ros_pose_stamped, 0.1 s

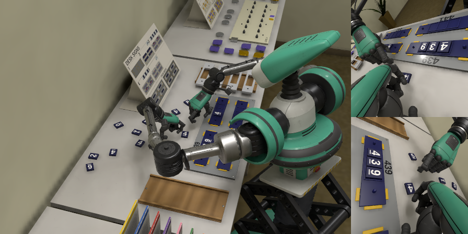R 481 50 821, -1 -2 -100, 10 100 -2, 30, tips 16 16 107, 16 78 108, 6 44 74, -10 41 65, -22 39 59. L 483 220 822, -2 0 -100, 17 99 -1, 30, tips 16 -16 107, 16 -78 107, 6 -43 74, -10 -40 65, -22 -39 59. Base. Camera -546 1163 2023, 57 -54 -62, -68 -73 0
right_pose: {position: {x: 0.4810, y: 0.0503, z: 0.8210}, orientation: {x: -0.048, y: -0.999, z: 0.008, w: 0.004}}
right_gripper: {position: 0.0301}
right_thumb: {thumb_x: 0.0159, thumb_y: 0.0157, thumb_z: 0.1070}
right_index: {index_x: 0.0159, index_y: 0.0778, index_z: 0.1079}
right_middle: {middle_x: 0.0062, middle_y: 0.0437, middle_z: 0.0740}
right_ring: {ring_x: -0.0099, ring_y: 0.0409, ring_z: 0.0652}
right_little: {little_x: -0.0217, little_y: 0.0388, little_z: 0.0590}
left_pose: {position: {x: 0.4829, y: 0.2203, z: 0.8223}, orientation: {x: -0.085, y: -0.996, z: 0.003, w: 0.011}}
left_gripper: {position: 0.0299}
left_thumb: {thumb_x: 0.0159, thumb_y: -0.0158, thumb_z: 0.1069}
left_index: {index_x: 0.0159, index_y: -0.0783, index_z: 0.1073}
left_middle: {middle_x: 0.0063, middle_y: -0.0431, middle_z: 0.0738}
left_ring: {ring_x: -0.0099, ring_y: -0.0401, ring_z: 0.0652}
left_little: {little_x: -0.0217, little_y: -0.0390, little_z: 0.0594}
base: {forward: 0.0000, left: 0.0000, turn_left: 0.000}

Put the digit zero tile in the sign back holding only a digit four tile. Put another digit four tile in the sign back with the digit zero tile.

right_pose: {position: {x: 0.4812, y: 0.0870, z: 0.8192}, orientation: {x: 0.107, y: -0.994, z: 0.005, w: 0.002}}
right_gripper: {position: 0.0303}
right_thumb: {thumb_x: 0.0158, thumb_y: 0.0165, thumb_z: 0.1069}
right_index: {index_x: 0.0159, index_y: 0.0779, index_z: 0.1079}
right_middle: {middle_x: 0.0062, middle_y: 0.0440, middle_z: 0.0733}
right_ring: {ring_x: -0.0099, ring_y: 0.0404, ring_z: 0.0655}
right_little: {little_x: -0.0213, little_y: 0.0388, little_z: 0.0583}
left_pose: {position: {x: 0.5296, y: 0.2386, z: 0.8214}, orientation: {x: 0.059, y: -0.998, z: 0.002, w: 0.006}}
left_gripper: {position: 0.0303}
left_thumb: {thumb_x: 0.0165, thumb_y: -0.0162, thumb_z: 0.1068}
left_index: {index_x: 0.0157, index_y: -0.0778, index_z: 0.1072}
left_middle: {middle_x: 0.0063, middle_y: -0.0432, middle_z: 0.0736}
left_ring: {ring_x: -0.0099, ring_y: -0.0401, ring_z: 0.0659}
left_little: {little_x: -0.0215, little_y: -0.0390, little_z: 0.0594}
